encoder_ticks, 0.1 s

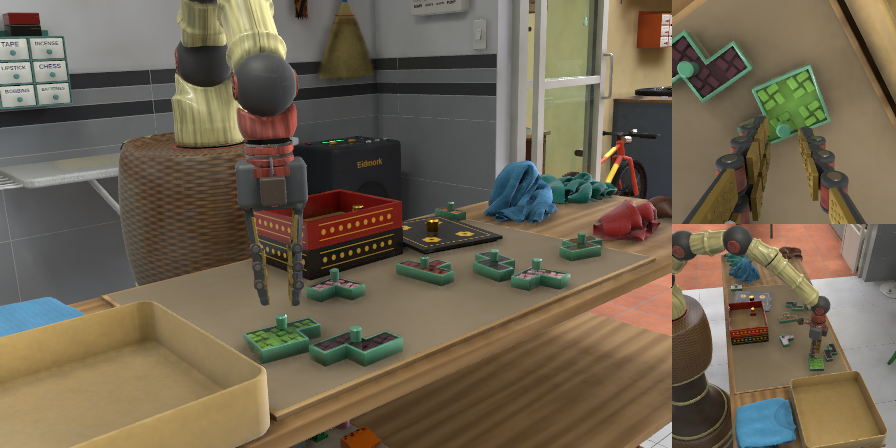R joints 45 42 26 64 0 48 8, 537 -502 90, 0 1 -100, -80 -60 0, 27. Torso joints 273. Base. Camera 1042 -1245 398, -47 85 -24, 88 47 -4
2558,2527,2342,2774,2051,2597,2143,27,273,0,0,2048

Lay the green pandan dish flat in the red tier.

2558,2530,2344,2773,2051,2594,2137,27,273,0,0,2048
